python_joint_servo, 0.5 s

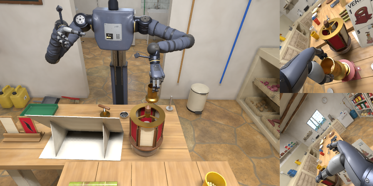R joints 34 38 -11 137 -139 64 -70, 515 -125 529, 41 91 -9, 91 -41 -2, 96, tips 15 -12 123, 21 106 124, 4 106 125, -13 107 122, -28 104 102. L joints 65 65 -70 121 45 -79 72, 517 284 250, 0 -1 -100, -97 -24 0, 52, tips 15 -12 124, 24 -79 126, 6 -78 125, -10 -42 56, -22 -42 51. Torso joints 817. Camera 1346 200 787, -82 1 -57, -2 100 3
right.servo_j([0.602, 0.658, -0.187, 2.385, -2.433, 1.122, -1.215])
right.gripper.move(0.096)
right.move_thumb(0.015, -0.012, 0.123)
right.move_index(0.021, 0.106, 0.124)
right.move_middle(0.004, 0.106, 0.125)
right.move_ring(-0.013, 0.107, 0.122)
right.move_little(-0.028, 0.104, 0.102)
left.servo_j([1.129, 1.128, -1.227, 2.118, 0.780, -1.383, 1.249])
left.gripper.move(0.052)
left.move_thumb(0.015, -0.012, 0.124)
left.move_index(0.024, -0.079, 0.126)
left.move_middle(0.006, -0.078, 0.125)
left.move_ring(-0.010, -0.042, 0.056)
left.move_little(-0.022, -0.042, 0.051)
torso.move(0.817)

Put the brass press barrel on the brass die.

right.servo_j([0.600, 0.659, -0.185, 2.388, -2.433, 1.123, -1.213])
left.servo_j([1.111, 1.176, -1.219, 2.091, 0.785, -1.333, 1.212])
left.gripper.move(0.037)
left.move_thumb(0.017, -0.032, 0.122)
left.move_index(0.023, -0.068, 0.124)
left.move_middle(0.006, -0.068, 0.123)
left.move_ring(-0.010, -0.043, 0.056)
left.move_little(-0.021, -0.042, 0.051)
